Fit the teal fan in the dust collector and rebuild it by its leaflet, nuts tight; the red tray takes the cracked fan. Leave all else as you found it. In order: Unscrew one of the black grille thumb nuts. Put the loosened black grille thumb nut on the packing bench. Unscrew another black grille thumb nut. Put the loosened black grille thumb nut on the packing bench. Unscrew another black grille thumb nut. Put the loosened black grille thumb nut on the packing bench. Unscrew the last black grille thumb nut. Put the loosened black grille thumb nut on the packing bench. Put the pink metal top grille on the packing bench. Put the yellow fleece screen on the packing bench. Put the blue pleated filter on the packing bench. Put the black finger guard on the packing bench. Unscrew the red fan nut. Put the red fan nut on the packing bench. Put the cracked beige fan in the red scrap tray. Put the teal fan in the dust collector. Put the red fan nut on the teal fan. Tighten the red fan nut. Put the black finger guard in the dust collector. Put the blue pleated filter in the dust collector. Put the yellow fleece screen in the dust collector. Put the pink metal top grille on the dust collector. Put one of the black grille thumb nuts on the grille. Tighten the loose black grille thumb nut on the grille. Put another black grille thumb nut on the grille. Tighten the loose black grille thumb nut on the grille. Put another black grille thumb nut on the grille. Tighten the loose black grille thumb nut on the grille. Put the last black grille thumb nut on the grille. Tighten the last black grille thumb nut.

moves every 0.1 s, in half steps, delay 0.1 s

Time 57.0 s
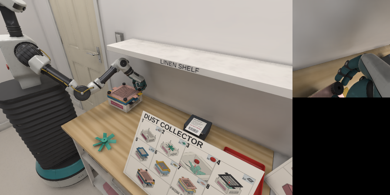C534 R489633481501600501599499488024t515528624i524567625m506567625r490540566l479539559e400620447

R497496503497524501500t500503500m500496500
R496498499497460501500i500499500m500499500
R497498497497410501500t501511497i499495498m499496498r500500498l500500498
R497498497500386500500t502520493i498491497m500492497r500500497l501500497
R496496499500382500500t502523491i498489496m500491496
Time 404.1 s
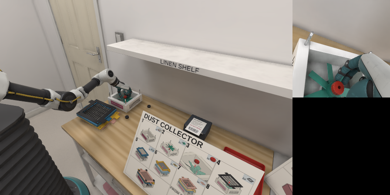C534 R462646476500600499585500552031t515524625i524569626m506569625r490540564l479538558e402600393

R499494498500404500500
R499494498501406502500t500506500i500493500m500495500l500501501
R499496498501408502500
R502494499501412502500t500506500m500495500
R499494498501438502500t500502499m500499499
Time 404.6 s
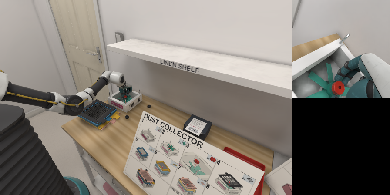C534 R462646476501600499518500598024t515527625i524566626m506567626r490540566l479539559e414598386

R498494497501472502500t501507498i499494498m500497498r500500499l500500499
R495496496501516502500t501517494i498489496m500493496r500500497l500500497
R497496495500554500500t502525491i498486495m500489496l501500497
R495496496500578500500r500500497
R496494498500590500500t504522492i497486495m500489496r500500497l501501498
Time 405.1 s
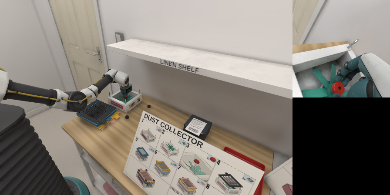C534 R462646476501600500506500600018t514532623i524564626m506565624r490540563l479539557e416597387

R497494499500594500500m500488495l501500498
R497496499499598498500r500500497l500500498
R497496499499600498500t505521492r500500497l500500498
R497494499499598498500
R497494499499592498500r499501498l500501498
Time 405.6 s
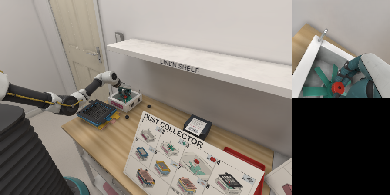C534 R462646476500600500578500563017t514532624i524564626m507565624r491540560l479540554e403601390

R497494499499588498500t504520493i498487496m499490496
R496494498499564498500t502509498i499494499m499496499r500500499
R498494497499530498500t499500500i500501500m500501500r501499501l500499501
R498494497499488498500t500498500i500503500m501503500
R497494495500452500500t500496500i500505500m501505500r500500501
